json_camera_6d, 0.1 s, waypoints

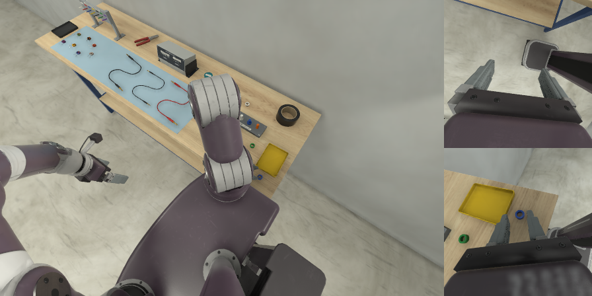R 147 113 863, 77 34 53, -11 90 -42, 38. L -385 85 678, 18 28 94, 83 48 -30, 94. Camera 879, 0 -44 -90
{"right": {"position": [0.147, 0.113, 0.863], "rotation": [0.625, -0.264, -0.734, -0.112, 0.901, -0.419], "gripper": 0.038}, "left": {"position": [-0.385, 0.085, 0.678], "rotation": [0.532, -0.835, 0.143, 0.827, 0.476, -0.298], "gripper": 0.094}}

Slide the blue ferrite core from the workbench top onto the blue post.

{"right": {"position": [0.164, 0.122, 0.875], "rotation": [0.627, -0.269, -0.731, -0.105, 0.900, -0.422], "gripper": 0.038}, "left": {"position": [-0.385, 0.085, 0.678], "rotation": [0.532, -0.835, 0.142, 0.827, 0.476, -0.297], "gripper": 0.094}}
